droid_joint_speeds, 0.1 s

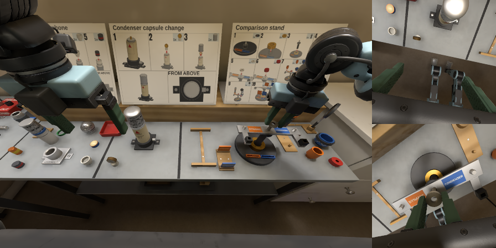R joints 142 55 -102 109 -78 90 -110, 493 -280 166, 0 0 -100, -30 -95 0, 29. L joints 151 50 -90 124 -62 97 -104, 383 200 261, 0 0 -100, 0 -100 0, 110. Torso joints 327. Base. Head 1 49. Camera 218 2 465, 66 1 -75, 2 -100 0

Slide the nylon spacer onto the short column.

[0.00, -0.01, 0.00, -0.01, 0.00, 0.00, 0.00, 1.00, -0.01, 0.00, 0.00, -0.01, 0.00, 0.00, -0.01, 0.00, 0.000, 0.000, 0.000, 0.00, 0.00, 0.00]
